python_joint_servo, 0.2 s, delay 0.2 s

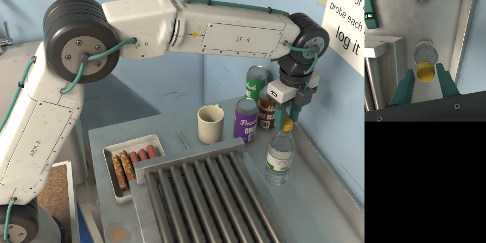R joints -3 28 80 0 72 76, 895 1 217, 0 0 -100, 96 29 0, 39. Camera 499 -582 846, 17 71 -68, 96 -27 -4
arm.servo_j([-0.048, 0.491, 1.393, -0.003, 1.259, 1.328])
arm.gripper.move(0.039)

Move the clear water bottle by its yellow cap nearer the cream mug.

arm.servo_j([-0.047, 0.491, 1.394, -0.003, 1.259, 1.321])
arm.gripper.move(0.000)
